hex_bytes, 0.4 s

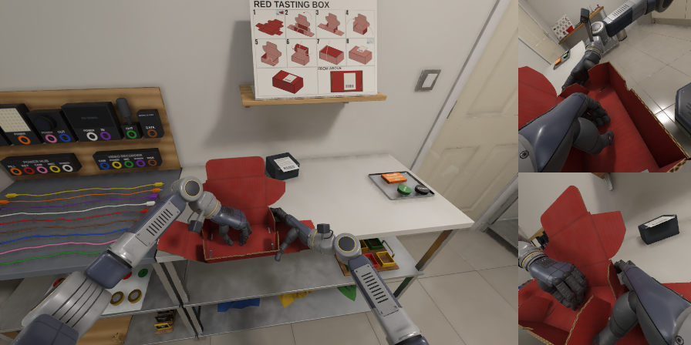R 29 550 426, -91 41 -7, -14 -14 98, 96, tips 13 -36 106, 20 131 106, 4 130 108, -13 131 104, -31 125 83. L -74 560 404, 2 100 -7, -99 1 -14, 16, tips 15 -32 123, 21 -63 125, 4 -63 124, -12 -66 122, -28 -68 109. Base. Head -7 36. Camera 1397, 0 58 81, 100 0 0

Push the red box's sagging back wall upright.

8E57ED7A5844B2190A0008008008008047F2805800800800800800800800800800800800800800800800C8E800800800800800800800800800800800800800800800800800800800800
